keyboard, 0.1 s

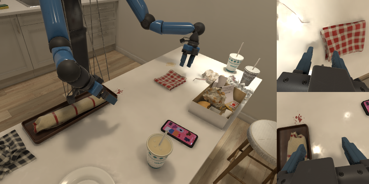R -95 514 598, 47 78 40, 72 -8 -69, 94. L 352 553 999, -15 96 -24, -90 -23 -36, 50. Base. Camera 1560, 6 63 78, 100 -9 0

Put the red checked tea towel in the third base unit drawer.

L> a2 r4 s4 e3 l2
